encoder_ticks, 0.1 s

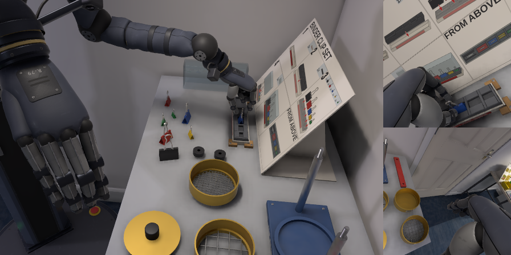R joints 77 13 -85 105 -139 95 -92, 507 43 1128, 0 0 -100, 100 0 0, 96, tips 15 -12 123, 21 106 124, 4 106 125, -13 107 122, -28 104 102. L joints -21 13 39 100 9 -50 23, 306 576 863, 7 5 -100, -60 -79 -8, 7, tips 15 -31 125, 16 -62 126, 6 -44 74, -10 -40 66, -22 -39 60. Torso joints 870. Base. Camera 824 -30 1436, -60 49 -64, 61 79 3
2924,2200,1081,3247,469,3126,997,96,15,-12,123,21,106,124,4,106,125,-13,107,122,-28,104,102,1804,2191,2494,3183,2149,1475,2313,7,15,-31,125,16,-62,126,6,-44,74,-10,-40,66,-22,-39,60,870,0,0,2048

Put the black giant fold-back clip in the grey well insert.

2924,2200,1081,3248,469,3126,998,96,15,-12,123,21,106,124,4,106,125,-13,107,122,-28,104,102,1793,2199,2501,3224,2164,1439,2312,10,15,-29,125,15,-64,126,6,-44,74,-10,-40,66,-21,-39,60,870,0,0,2048
